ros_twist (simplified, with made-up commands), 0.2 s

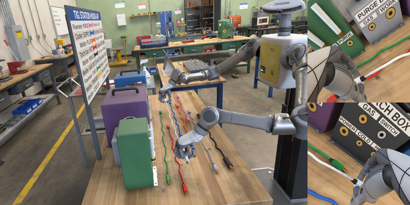R 733 -275 57, 0 0 -100, 100 4 0, 4, tips 17 36 122, 19 64 122, 7 48 68, -11 47 60. L 702 437 57, 0 0 -100, -100 -5 0, 4, tips 17 -37 122, 19 -65 122, 7 -49 68, -11 -47 60. Base. Camera 820 1248 650, 0 -93 -36, -100 3 -9

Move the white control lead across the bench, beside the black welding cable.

right_twist: {linear: {x: -0.027, y: -0.016, z: 0.170}, angular: {x: 0.00, y: 0.00, z: 0.00}}
right_gripper: {position: 0.000}
right_thumb: {thumb_x: 0.000, thumb_y: 0.000, thumb_z: 0.000}
right_index: {index_x: 0.000, index_y: 0.000, index_z: 0.000}
right_middle: {middle_x: 0.000, middle_y: 0.000, middle_z: 0.000}
right_ring: {ring_x: 0.000, ring_y: 0.000, ring_z: 0.000}
left_twist: {linear: {x: -0.022, y: -0.016, z: 0.169}, angular: {x: 0.00, y: 0.00, z: 0.00}}
left_gripper: {position: 0.000}
left_thumb: {thumb_x: 0.000, thumb_y: 0.000, thumb_z: 0.000}
left_index: {index_x: 0.000, index_y: 0.000, index_z: 0.000}
left_middle: {middle_x: 0.000, middle_y: 0.000, middle_z: 0.000}
left_ring: {ring_x: 0.000, ring_y: 0.000, ring_z: 0.000}
cmd_vel: {linear: {x: 0.000, y: 0.000}, angular: {z: 0.00}}
